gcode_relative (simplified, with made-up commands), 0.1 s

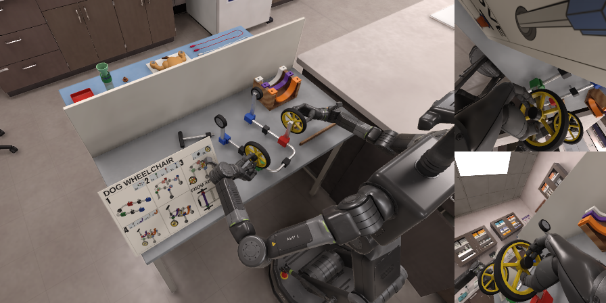R 531 -104 159, -22 98 0, 92 20 33, 36, tips 15 21 124, 24 72 125, 6 72 125, -10 40 66, -21 39 60. L 458 230 160, 22 -98 0, 18 4 98, 37, tips 15 -21 124, 23 -72 125, 7 -73 126, -10 -41 66, -21 -39 59. Base. Camera -42 749 1179, 47 -36 -81, -57 -82 3

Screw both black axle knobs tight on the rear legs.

T1 G91 G1 X3.1 Y0.9 Z0.2 A0.6 B-1.8 C0.0 S36.6
T2 G91 G1 X0.8 Y-0.4 Z-0.6 A-0.3 B1.8 C0.2 S36.2
